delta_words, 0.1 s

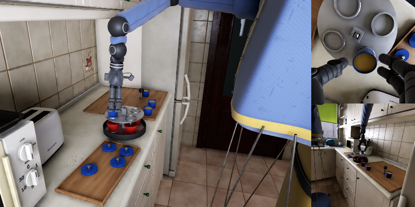R -186 413 975, -10 99 -2, 24 1 -97, 63, tips 0 -43 177, 15 42 178, -15 42 178. Base. Camera 1462, 2 38 93, 100 -4 0

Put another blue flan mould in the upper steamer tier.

R right 15 up 29 away 20 cw 2 open 1t500500500i500500500m500501500 B500500500
